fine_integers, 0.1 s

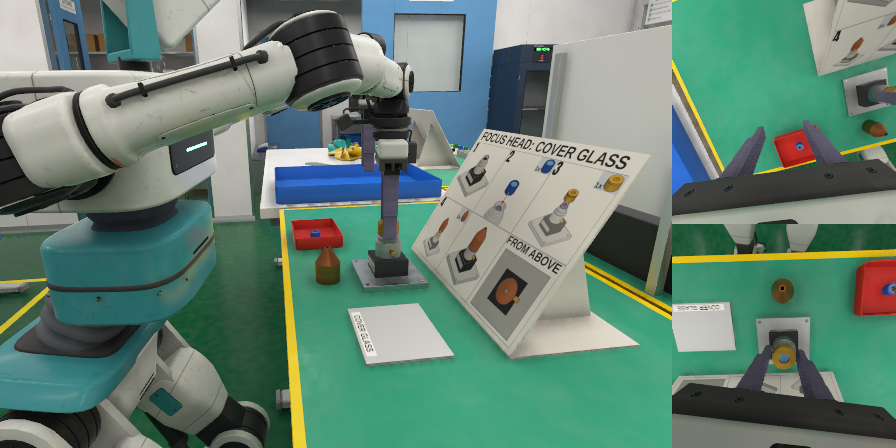R 458 100 899, 0 1 -100, 4 100 1, 47. L 437 361 978, 0 0 -100, 0 -100 0, 70. Base. Camera 361 -658 1139, 0 96 -29, 100 0 -1
45762,10047,89900,589,31399,81,4659,43724,36086,97795,-31397,-64,6,7034,0,0,0

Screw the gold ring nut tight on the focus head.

45765,10048,89900,-6223,30793,83,4659,43727,36080,97796,-31398,-71,12,7034,-4,0,0
